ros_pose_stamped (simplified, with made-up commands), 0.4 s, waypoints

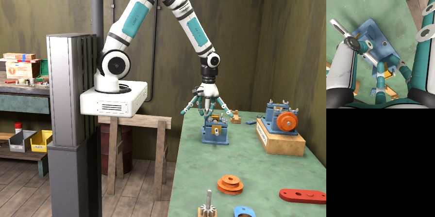R 442 205 121, 0 0 -100, 0 100 0, 40, tips 0 -30 148, 106 -35 135, 16 22 147, -16 22 147, -112 -36 130. Base. Camera 383 -1161 528, -10 96 -28, 99 11 4
pose: {position: {x: 0.4415, y: 0.2050, z: 0.1209}, orientation: {x: 0.001, y: -1.000, z: -0.001, w: 0.000}}
gripper: {position: 0.0400}
thumb: {thumb_x: 0.0000, thumb_y: -0.0299, thumb_z: 0.1476}
index: {index_x: 0.1062, index_y: -0.0347, index_z: 0.1350}
middle: {middle_x: 0.0161, middle_y: 0.0219, middle_z: 0.1468}
ring: {ring_x: -0.0156, ring_y: 0.0219, ring_z: 0.1468}
little: {little_x: -0.1123, little_y: -0.0362, little_z: 0.1298}
base: {forward: 0.0000, left: 0.0000, turn_left: 0.000}

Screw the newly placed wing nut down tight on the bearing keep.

pose: {position: {x: 0.4745, y: 0.2007, z: 0.1201}, orientation: {x: 0.001, y: -1.000, z: -0.001, w: 0.001}}
gripper: {position: 0.0373}
thumb: {thumb_x: 0.0000, thumb_y: -0.0258, thumb_z: 0.1466}
index: {index_x: 0.1101, index_y: -0.0358, index_z: 0.1314}
middle: {middle_x: 0.0157, middle_y: 0.0218, middle_z: 0.1468}
ring: {ring_x: -0.0158, ring_y: 0.0224, ring_z: 0.1469}
little: {little_x: -0.1141, little_y: -0.0368, little_z: 0.1285}
base: {forward: 0.0001, left: -0.0001, turn_left: 0.000}
